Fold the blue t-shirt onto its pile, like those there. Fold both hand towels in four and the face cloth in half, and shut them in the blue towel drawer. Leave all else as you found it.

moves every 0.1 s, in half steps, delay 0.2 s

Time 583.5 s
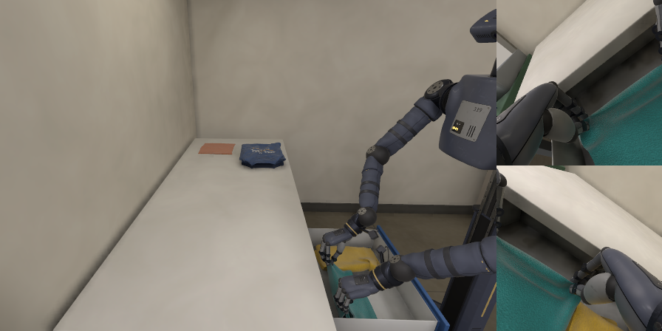C522 R579682461484598485401483495000t517539625i522553626m506554625r487548622l472549609e641602536 L577682415484599506598516490001t516465625i521449626m501450626r487453622l472451609e651585365

R523454498500500490500e484482528 L522456500500500490500
R527452499500500490500 L527452499500500488500
R531448500500498488500 L531448498500500488500
R533446500501498486500 L533444498499500485500
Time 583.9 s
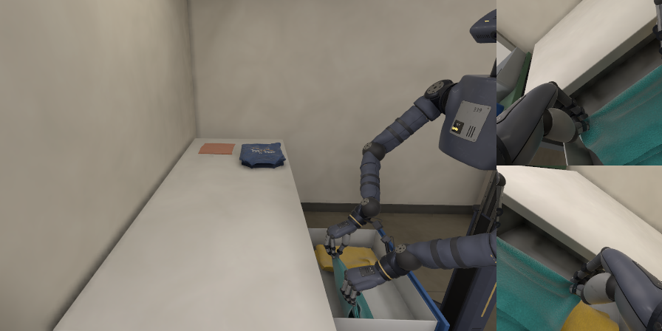C522 R583674461490598484401489496000t517539625i522553626m506554625r487548622l472549609e639600540 L581674414490599506599511490001t516465625i521449626m501450626r487453622l472451609e650578360

R535444499499500485500 L535444499499500485500
R539446498499500485500e486482518 L537446499499500484500e503450476
R541448500501500484500 L541448500499502484500e504452478
R543452498499500484500 L541450500499502484500e508456479
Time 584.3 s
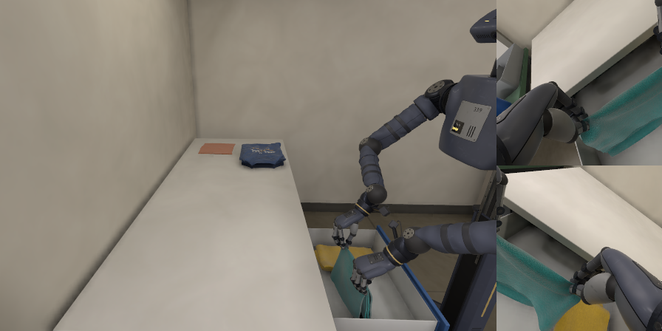C522 R591661461501599484400500495000t517539625i522553626m506554625r487548622l472549609e636596547 L590661414501600505599500490001t516466625i521449626m501450626r487453622l472451609e651566353

R545452497499500484500 L547452497499500484500e514460478
R551452498500500482500 L551452498500500482500
R558452497500500482500 L555452499500500482500
R560454497500500482500 L560456497500500482500
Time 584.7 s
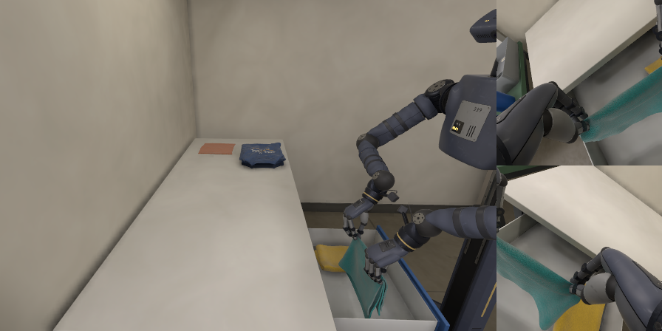C522 R600652460511598484401510495000t517539625i522553626m506554625r487548622l472549609e635593549 L598652414511599505599489490001t516466625i521449626m502450625r487453622l472451609e653559349

R562462498500500482500 L562462498500500482500
R558470497500500482500e498498500 L557470499499500484500
R537484499 L535482499500500488500
R512494500501498496500 L512494500
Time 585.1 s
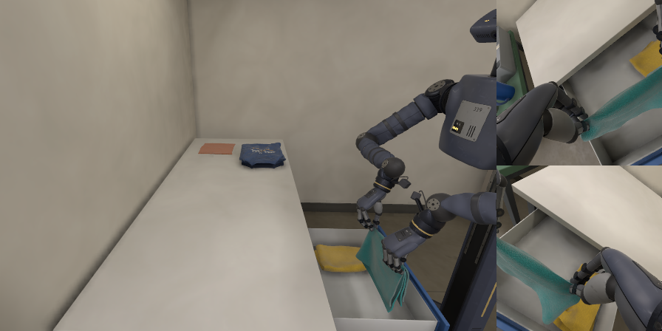C522 R615641460525595483403524496000t517539625i522552626m506553625r487548622l472549609e635593550 L613641413525597505596475490001t516466625i521449626m502450625r487453622l472451609e660552344

hold
hold
hold
hold
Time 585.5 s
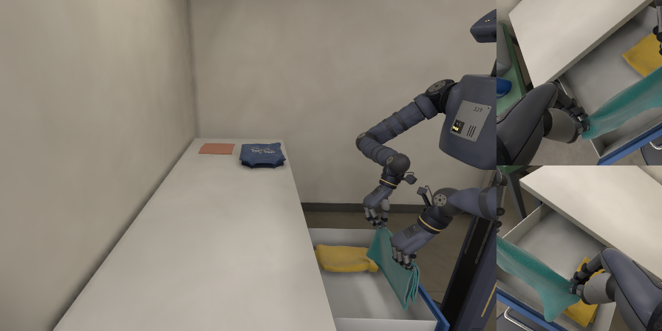C522 R618640460528595483404528495000t517539625i522552626m506553625r487548622l472549609e634593550 L616640413529596505595472490001t516466625i521449626m502450625r487453622l472451609e661552344

hold
R525498499500500492500 L525498499499500494500
R551498498499500485500 L549496497498500487500
R564500496499500484500 L564498496499500484500
